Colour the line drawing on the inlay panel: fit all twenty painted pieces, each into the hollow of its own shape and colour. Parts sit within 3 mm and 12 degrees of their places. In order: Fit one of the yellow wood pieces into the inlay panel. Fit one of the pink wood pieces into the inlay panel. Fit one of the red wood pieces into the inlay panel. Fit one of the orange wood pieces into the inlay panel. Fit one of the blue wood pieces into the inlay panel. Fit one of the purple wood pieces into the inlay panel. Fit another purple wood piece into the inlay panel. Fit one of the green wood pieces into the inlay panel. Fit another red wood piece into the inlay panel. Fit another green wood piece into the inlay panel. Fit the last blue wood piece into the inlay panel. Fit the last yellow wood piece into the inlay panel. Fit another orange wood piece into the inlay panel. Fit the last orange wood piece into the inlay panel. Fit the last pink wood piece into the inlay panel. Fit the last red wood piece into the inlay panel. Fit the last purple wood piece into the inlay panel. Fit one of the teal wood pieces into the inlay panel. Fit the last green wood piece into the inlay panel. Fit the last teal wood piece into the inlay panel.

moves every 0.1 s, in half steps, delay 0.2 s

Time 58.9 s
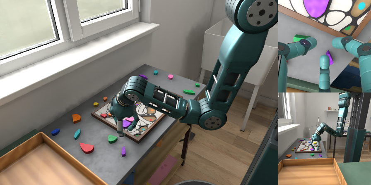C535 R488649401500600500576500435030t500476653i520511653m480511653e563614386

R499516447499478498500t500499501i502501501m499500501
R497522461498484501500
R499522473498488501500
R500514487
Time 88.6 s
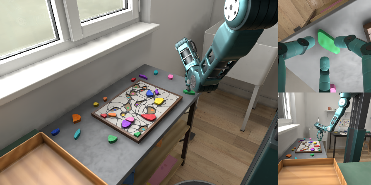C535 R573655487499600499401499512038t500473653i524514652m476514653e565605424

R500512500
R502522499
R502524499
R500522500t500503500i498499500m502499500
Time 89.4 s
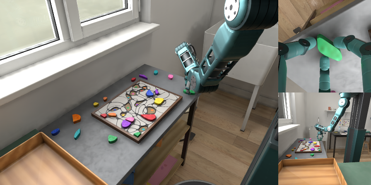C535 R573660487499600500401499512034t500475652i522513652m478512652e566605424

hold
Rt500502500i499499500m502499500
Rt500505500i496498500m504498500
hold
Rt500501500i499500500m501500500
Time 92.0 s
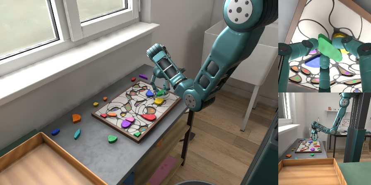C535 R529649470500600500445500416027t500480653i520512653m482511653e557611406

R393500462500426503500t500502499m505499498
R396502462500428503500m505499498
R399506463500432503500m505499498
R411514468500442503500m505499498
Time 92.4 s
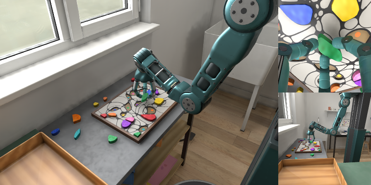C535 R506649462501600500498500400027t500480652i520512653m482510653e553611403

R427522476500454503500i494497497m505499498
R453526486500470503500m505499498
R475524491498484501500m505499498
R490514497498492501500i494497498m505499498
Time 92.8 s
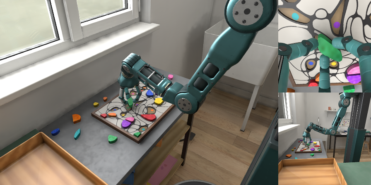C535 R489652455501600500536500407027t500479652i520512653m482510652e548610402

R497504500i494497498m505499498
Ri494497498m505499499
Ri494497498m505499499
Ri494497498m505499499
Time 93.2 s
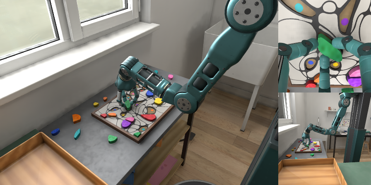C535 R487655455500600500542499409027t500479652i520512653m482510652e547609402

R501502502i494497498m505499498
R501504502i494497498m505499498
R501506502i494497498m505499498
R500506500m505499498
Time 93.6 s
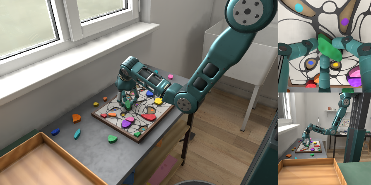C535 R487655455500600500541499409027t500479652i520512653m482511653e547609402

R500506500m505499498
R500504500m505499498
R500502500m505499498
Rm505499498
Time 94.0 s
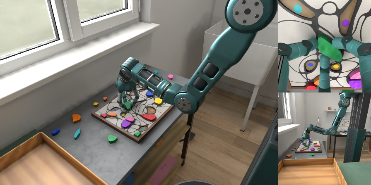C535 R487656455500600499541499409027t500479652i520512653m482510653e548609402

Ri494497497m505499498
Ri494497497m505499498
Rt500502499i495498498m504500499
Rt500501500i498499500m501500500
Rt500499500i501500500m499500500
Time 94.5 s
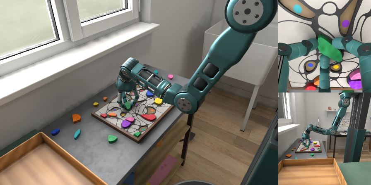C535 R487657455500600499541499409027t500479652i520512652m482511652e548609402

Rt500498500i501501500m499501500
Rt500498500i502501500m498501500
Rt500497500i502501500m498501500
hold
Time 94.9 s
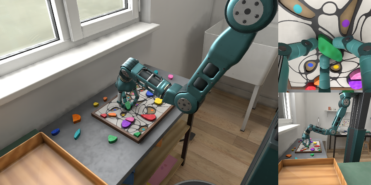C535 R487657455500600499541499409030t500478653i522512653m481511653e548609402

hold
hold
hold
R500474500
R500446500
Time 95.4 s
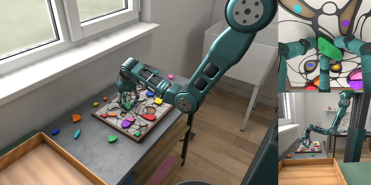C535 R487657455500600499541499409034t500475653i523513653m479512653e548609402

R497420500i499499500
R498404497500498500500i498499500
R492394493500496500500
R487394490500494500500
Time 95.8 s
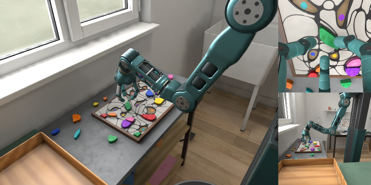C535 R487644455500600500541500409034t500475653i523513653m479512653e546609403

R479396483499492498500
R471398477499488498500
R457408468499482498500
R445420457499478498500
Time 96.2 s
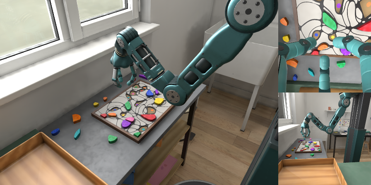C535 R484622452499600500546500411033t500475653i521512653m479512653e538605407

R434444445499474498500
R422466437500470500500
R417486433500468500500
R415496432498468501500
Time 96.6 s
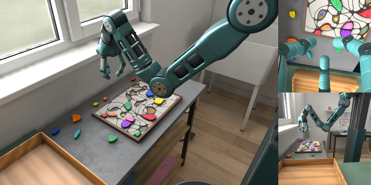C535 R471607442500600500561500420033t500475653i521512653m479512653e525597409

R415498432498470501500
R415498432498470501500
R415500432500472503500
R415500432500472503500
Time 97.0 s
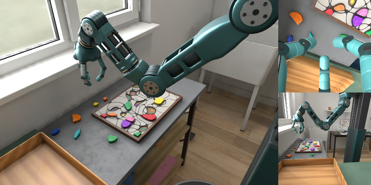C535 R454606427501600500577499436033t500475653i521512653m479512653e516592403

R418500432501474502500
R422500437501476502500
R435500447498480501500
R448498460498486501500
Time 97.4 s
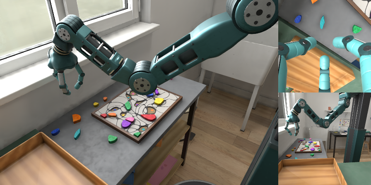C535 R436606413501600500588499453033t500475653i521512653m479512653e507585397

R471500480500492503500
R489500493
R500500500
hold
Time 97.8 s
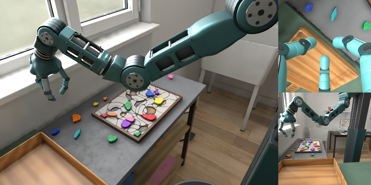C535 R427606406501600500592499461033t500475653i521512653m479512653e501578393

hold
R501508502e501508502
R501518502e500518500
R500530500e500530500
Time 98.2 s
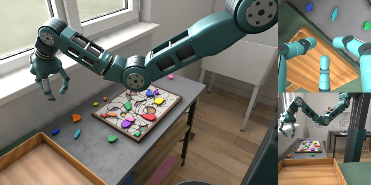C535 R427606406500600500592500461033t500475653i521512653m479512653e502578393

R500538500e500538500
R500548500e503544500
R500552500e503546500
R500548500e500544500
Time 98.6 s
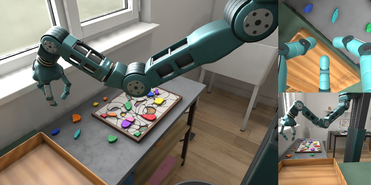C535 R427613406500600500592500461033t500475653i521512653m479512653e502584393

R500542500e500542500
R500540500e500540500
R500538500e500540500
R500540500e500542500
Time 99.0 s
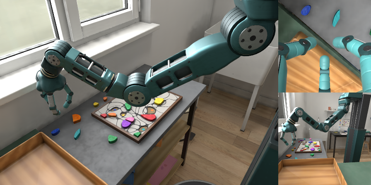C535 R427623406500600500592500461033t500475653i521512653m479512653e502594393

R500542500e500542500
R500540500e500540500
R500538500e500540500
R500538500e498540501
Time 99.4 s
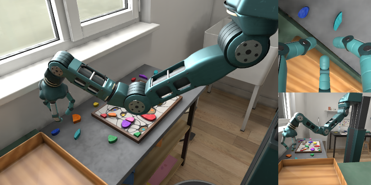C535 R427632406500600500592500461033t500475653i521512653m479512653e502602393

R500542500e500542500
R500540500e500540500
R501540502e500540500
R501538502e500540500
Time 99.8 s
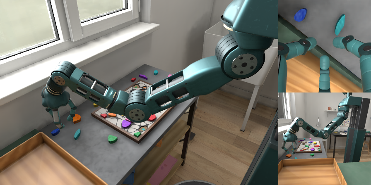C535 R427641406500600500592500461033t500475653i521512653m479512653e502611393

R500538500e498540501
R500532500e496538501
R500520500e496526501
hold
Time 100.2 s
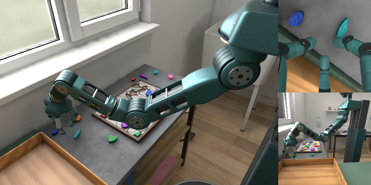C535 R427649406500600500592500461033t500475653i521512653m479512653e502620393

hold
hold
hold
hold
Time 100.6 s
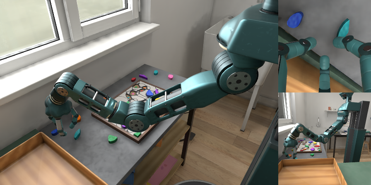C535 R427650406500600500592500461033t500475653i521512653m479512653e502623393

R480498511
R459496522
R445502531
R444516532
R454524526
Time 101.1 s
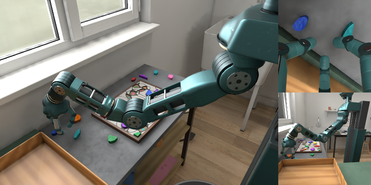C535 R423650408500600500592500461033t500475653i521512653m479512653e499619394

R469524519
R485516510
hold
hold
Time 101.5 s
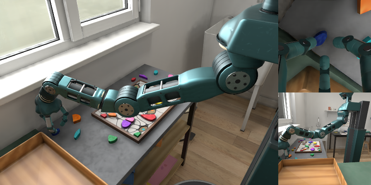C535 R413654413501600500592499461033t500475653i521512653m479512653e494608397

hold
R500512500
R498522501
R498526501
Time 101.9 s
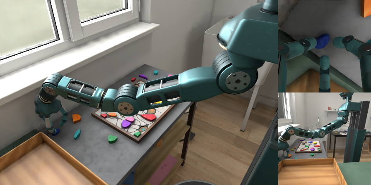C535 R413655414500600500592500461033t500475653i521512653m479512653e493608397

R498522501t500502500i498499500m502499500
R500516500t500504499i495497498m505497498
R500510500t500502500i498499500m502499500
hold
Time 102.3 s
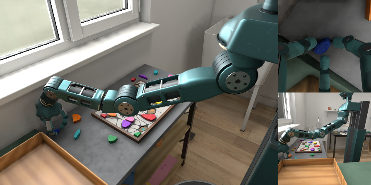C535 R412659414500600500592500461032t500476653i521512653m479512653e494608397

hold
Rt500502500i498499500m502499500
Rt500505500i495497500m505497500
Rt500505500
Rt500501499i499499499m501499499
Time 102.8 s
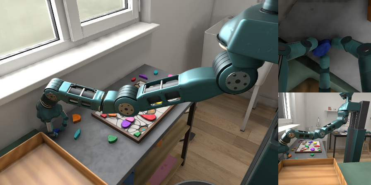C535 R412661414500600500592500461027t500478652i519511653m481511653e494608397

Rt500503498i495497497m505497497
hold
Ri496498498m504498498
hold
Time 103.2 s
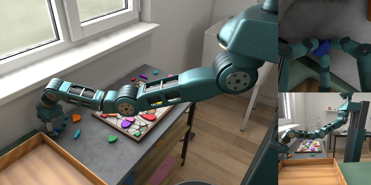C535 R412661414500600500592500461023t500480652i517510653m483510653e494608397

hold
R500476500
R503452498
R517448486
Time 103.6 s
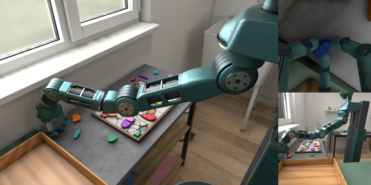C535 R413660414500600500592500461022t500480652i516509652m484509652e494608397

R535462477500498500500
R544480481
R538490490499502498500
R523498497
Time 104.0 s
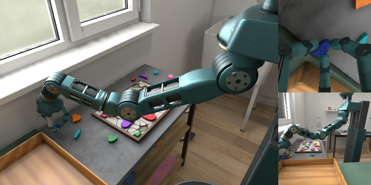C535 R417651411499600500592501462022t500480652i516509652m484509652e496612396

hold
hold
R500500500
hold
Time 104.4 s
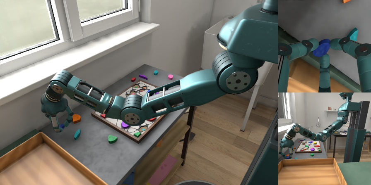C535 R421650410500600499592500461022t500480652i516509652m484509652e498617395

R501490502e500492500
R501474502i498498499m503497499e500474500
R500456500i498497499m503497499e500458500
R500448500i498497499m503497499e499452498
R500448500i498497499m503497498e497454500
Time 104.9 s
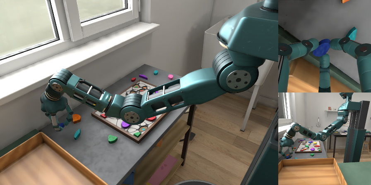C535 R421648410500600499592500461023t500480652i516509652m484509652e498615395

R500456500i498497499m503497499e499458498
R500470500i498497499m502497499e502464499
Ri498497499m502497499e504480499
R500498500i498497499m503497498
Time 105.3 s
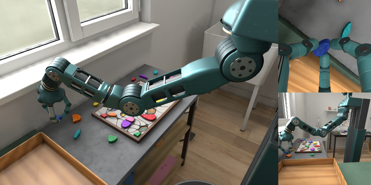C535 R421637410500600499592500461023t500480652i517510652m484509652e498605395

Ri498497499m503497498
Ri498497498m502497498
Ri498497499m502497499
R506500501500504500500i498497499m502497499
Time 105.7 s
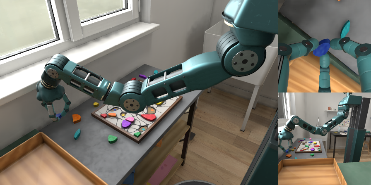C535 R421636410500600499592500461023t500480652i517510652m484509652e498603395

R527508502500518500500i499497500m502497499
R552520505500534500500t500504498i498497499m502497498
R575534504500548500500i498497499m502496499
R587544507502556499500i498497499m502497499
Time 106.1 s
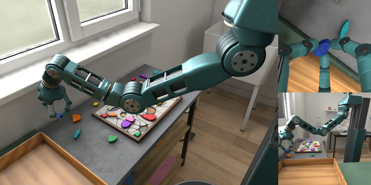C535 R423636410500600499590500456023t500480652i517510652m483510652e500605395

R590556508500558497500i498497499m502497499
R582564507500556497500i498497499m502496499
R565566505500546497500i498497499m502496499
R548560503500534497500i498497499m502496499
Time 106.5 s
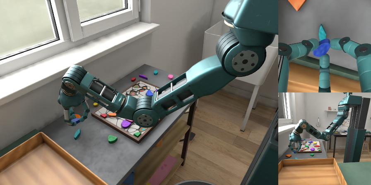C535 R440645412499600500567500426023t500480652i517510653m483510652e510619393

R532548502500522500500i498497499m502496499
R520534502500512500500i498497499m502496499
R508516501i498497499m502496498
R503506500500502497500i498497499m502496498
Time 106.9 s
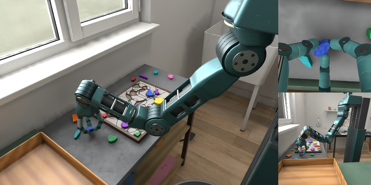C535 R451657413499600500545500411023t500480652i517510653m483510653e520627391

Ri498497499m502496498
Ri498497499m502497499
Ri498497499m502497499
R500502500i498497499m502497499
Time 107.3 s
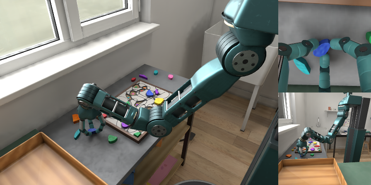C535 R453660413500600500543500410023t500480652i517510653m483510652e521627391

R498506501i498497499m502497499
R498506501i498497499m502497499
R500504500t500502499i499498499m502498499
Rt500501500i500499500m501499500
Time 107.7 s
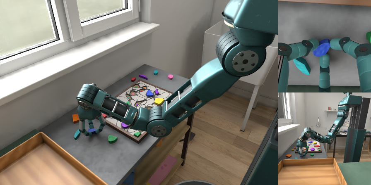C535 R452660413500600500543499410023t500480652i517510653m483510652e521627391

R500502500t500499500i501500500m499500500
Rt500499500i501501500m499501500
Rt500498500i502501500m498501500
Rt500497500i503502500m497502500
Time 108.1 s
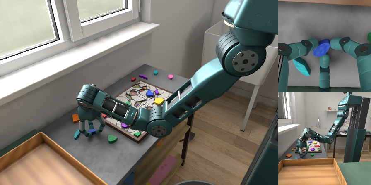C535 R452661413500600500543500410024t500479652i517510653m483510653e521627391

Rt500497500i503502500m497502500
Ri504502500m497502500
hold
hold
hold
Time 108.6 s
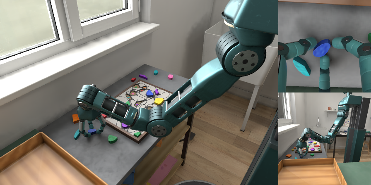C535 R452661413500600500543499410032t500475652i521512653m479512653e521627391

hold
R500472500
R500446500500508500500t500499500
R500442500500538500500
R497458502500570503500t500501500i499499500
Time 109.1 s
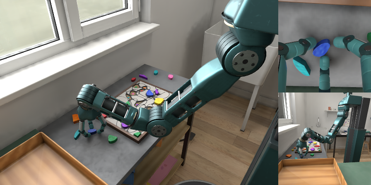C535 R452659413500600500543499410034t500475652i522513653m478513653e520627391

R474470513503584510500t500501500
R450476524506584521500
R427476537506582533500
R414474543502578542500
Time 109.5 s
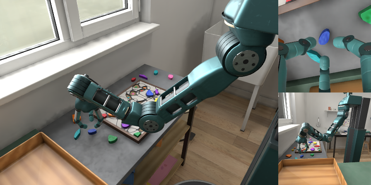C535 R450649414496600501502501400034t500475652i522513653m478513653e512620391

R411476540493576546500
R420480531483574549500
R428484519476574550500
R437484511469572548500
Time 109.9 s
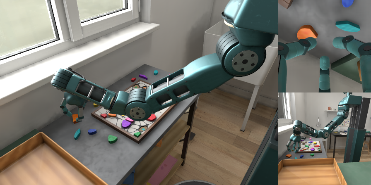C535 R433644422472596510447493415033t500475652i521512653m478513653e502608394

R448484503461572544500
R458486498457572539500
R468492492454572532500
R477494487451572526500
